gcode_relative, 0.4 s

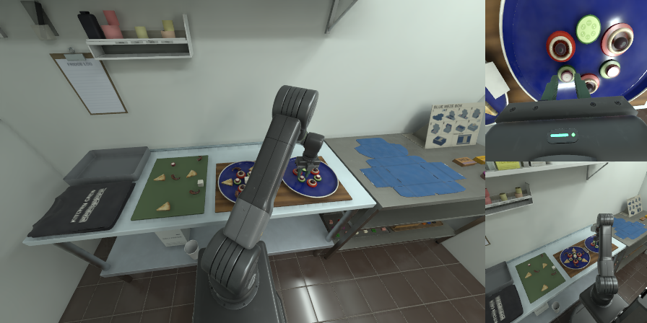R 487 -417 59, 0 0 -100, -8 -100 0, 32. Base. Head -7 42. Camera -85 -13 718, 74 -9 -67, -12 -99 0

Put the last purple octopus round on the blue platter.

G91 G1 X21.9 Y72.2 Z31.4 A0.0 B0.0 C0.0 S36.0
